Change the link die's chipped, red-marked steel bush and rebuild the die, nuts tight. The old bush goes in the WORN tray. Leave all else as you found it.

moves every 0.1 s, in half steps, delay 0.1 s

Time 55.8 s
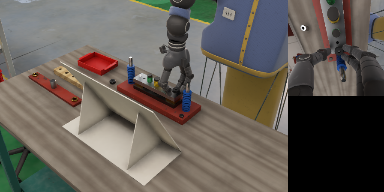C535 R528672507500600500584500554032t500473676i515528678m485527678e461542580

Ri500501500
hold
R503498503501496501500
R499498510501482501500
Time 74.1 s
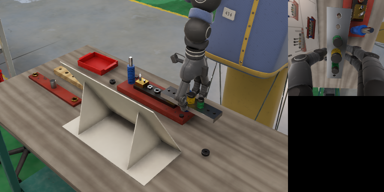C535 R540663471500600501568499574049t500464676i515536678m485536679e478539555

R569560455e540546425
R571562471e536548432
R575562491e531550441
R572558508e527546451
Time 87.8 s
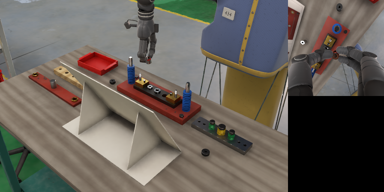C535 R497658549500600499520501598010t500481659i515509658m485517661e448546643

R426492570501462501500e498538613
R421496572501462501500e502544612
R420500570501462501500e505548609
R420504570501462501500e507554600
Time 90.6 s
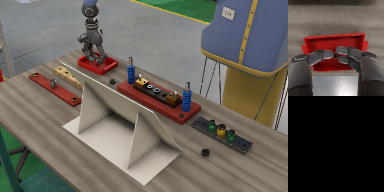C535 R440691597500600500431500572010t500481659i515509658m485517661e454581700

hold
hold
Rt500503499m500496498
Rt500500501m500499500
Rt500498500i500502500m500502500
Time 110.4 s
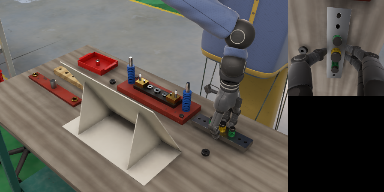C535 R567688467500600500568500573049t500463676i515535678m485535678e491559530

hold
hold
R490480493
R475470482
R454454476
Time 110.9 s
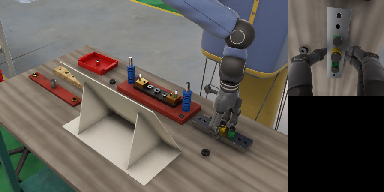C535 R567688466500600500569500573049t500464676i515536678m485535678e490559530

R440440479e480470533
R431426498e470460549
R428416515499498501500e466450562
R432414535e464450570
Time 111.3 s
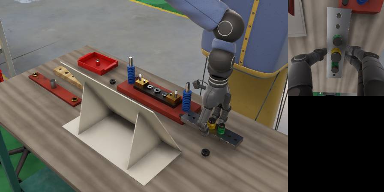C535 R552676463500600500569500573049t500463676i515535678m485535678e483550541

R438416546e463452575
R444420557e463456578
R445424564e463456583
R450430571e466460586
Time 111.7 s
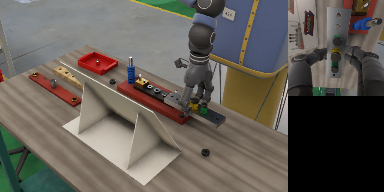C535 R538661473500600499568501573049t500463676i515535678m485535678e474541559

R451432575501500501500e466466589
R454436581e466470592
R456444585e473466596
R456452588e490446604
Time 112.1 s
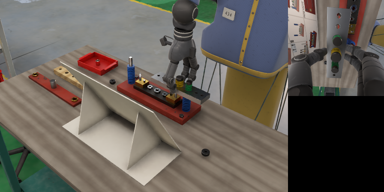C535 R527649490499600499568501573049t500463676i515535678m485535678e466534580

R459460590e492452605
R462476593e479482598
R465496593e469506591
R469520583501498501500e468522572
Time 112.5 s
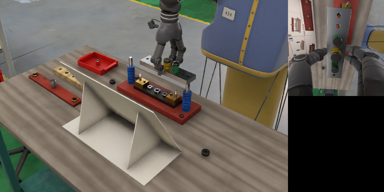C535 R518645510499600499568501573049t500463676i515535678m485535678e462529602

R477540566e469532548
R486558544e472538521
R495562526e476540499
R500550514e483534492
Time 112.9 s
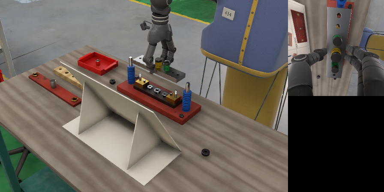C535 R512656522499600499567502574049t500463676i515535678m485535678e457534608

R503528506e490524493
R503506503e496512499
R504492501500500500500e499502504
Re499500504
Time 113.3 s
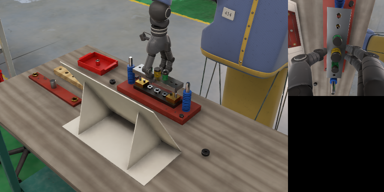C535 R512666524498600500567501574049t500463676i515535678m485535678e454540605

hold
hold
hold
R503488497
R503494497501500499500e497506500
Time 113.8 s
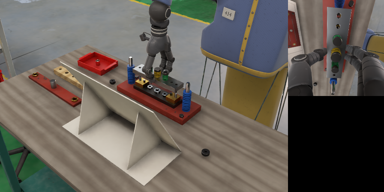C535 R512666524499600500567501574049t500463676i515535678m485535678e454540605

R503498500e497508500
R504500501e497508500
R504498501e499506501
R503494500e499504504
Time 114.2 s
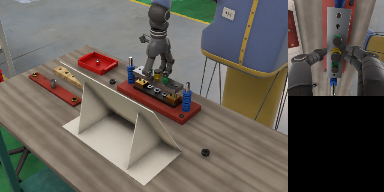C535 R512668524499600501567500574049t500463676i515535678m485535678e453542604

Re499502504
hold
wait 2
R503488500
R503492500e499504504
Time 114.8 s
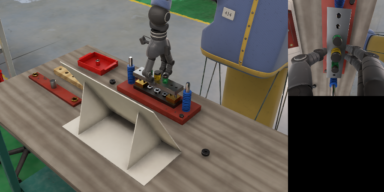C535 R512669524499600501567500574049t500463676i515535678m485535678e453542604

R504502501e497508500
R504510501e496512496
R503510500e494514497
R503506500e496512499
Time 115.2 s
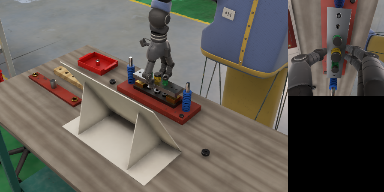C535 R512673524499600501567500574049t500463676i515535678m485535678e452545602

R503504500e496510499
R503502500499500501500e497508500
Re497506503
hold
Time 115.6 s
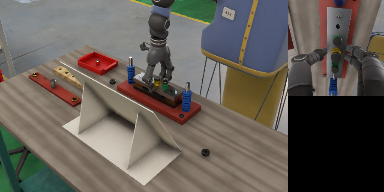C535 R512676524499600501567500574049t500464676i515535678m485535678e451546600

R503486500
Re499500507
Re499500504
Re499500504
R503498500t500526491i500479494m500479494e499500504
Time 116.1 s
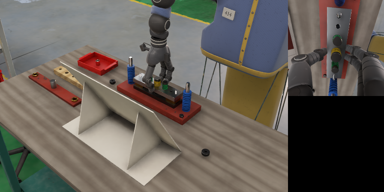C535 R512677524499600500567500574049t500464676i515535678m485535678e451547601

Rt500509498i500493499m500493499e499500504
Rt500501500i500500501m500500501
Rt500501500
R503496500i500499500m500499500
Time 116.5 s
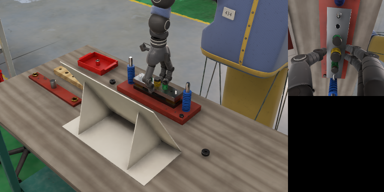C535 R512677524499600501567500574053t500461677i515537679m485537679e452546600

R503482500
R503464500i500498499
R501450499t500503499
R498446496e509470525
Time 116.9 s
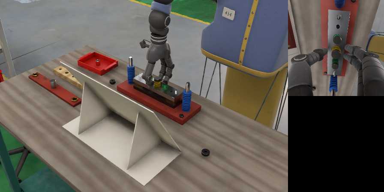C535 R512670524499600500567501574050t500463676i515536678m485536678e453543603

R494446483e512470517
R490446464t500499501e514476500
R500456439e519480471
R515466418e525484441
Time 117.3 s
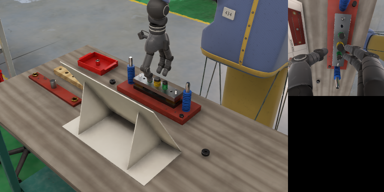C535 R510660516499600500567501574050t500463676i515535678m485535678e457536602

R531482406500500500500e530492418
R541494404e533498410
R547504404e534506406
R550510407e534512406
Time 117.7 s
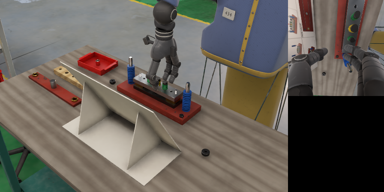C535 R517658498499600501567500574050t500463677i515535678m485535678e462535587

R552516409e535518407
R554520411e540522408
R554526413e540526411
R555530412e541528412
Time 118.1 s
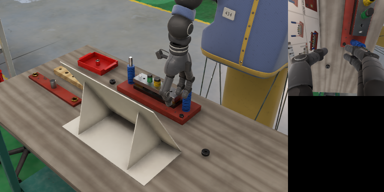C535 R527662478499600501567500574050t500463677i515535678m485535678e472537566

R554534413e544532415
R554538416e547536418
R554542419497502500500e547540421
R554546422e547544424
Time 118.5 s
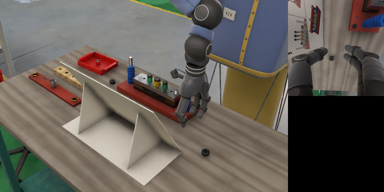C535 R539670459500600501567499574050t500463677i515535678m485535678e483543547

R547548432e543546431
R539550444e537542444
R526544464
R514534483
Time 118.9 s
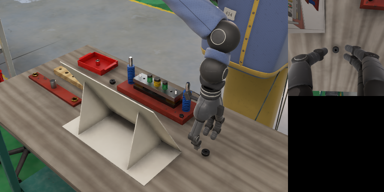C535 R548681445500600501568499573050t500463677i515535678m485535678e493552531

R504518496
R501504501
hold
hold
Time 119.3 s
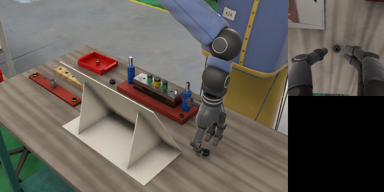C535 R549685444500600500568500573050t500463677i515535678m485535678e494555528

R504516498t500504500i500496500m500495500
R506532497t500512500i500488500m500487500
R504536498t500512500i500488500
R503528500t500512500i500488500m500487500
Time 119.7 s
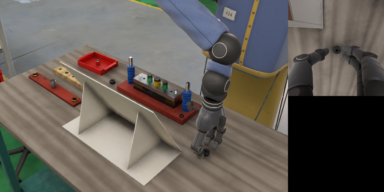C535 R549690444500600500568500573032t500472677i515527678m485526679e494559527

R504516501t500506500i500495500m500494500
Rt500505500i500495500m500495500
Rt500501500i500499500m500498500
Rt500504499i500497499m500497499
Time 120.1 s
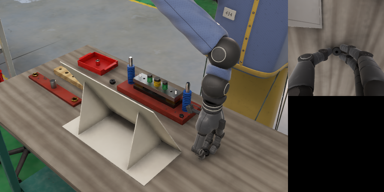C535 R549691444500600500568501573021t500477677i515521678m485520678e494560526

R501506501501500499500t500506498i500496499m500495499
hold
Rt500506498i500496499m500496499
hold
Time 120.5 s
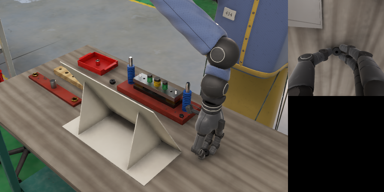C535 R549691444500600500568500573018t500478676i515520678m485519678e493560527

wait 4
R504500501
R504494501
R503478503
R499460507t500504499
R487442526t500503499i500497499m500498499
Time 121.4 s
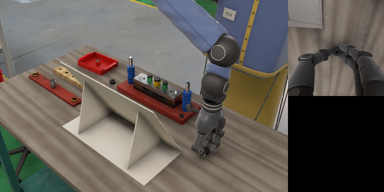C535 R549689444500600500568500573018t500479676i515520678m485519678e494559527

R476432546e472452548
R468430563t500504499m500497499e464448562
R463432575e455452571
R460438580t500505499i500496499m500496499e450460577
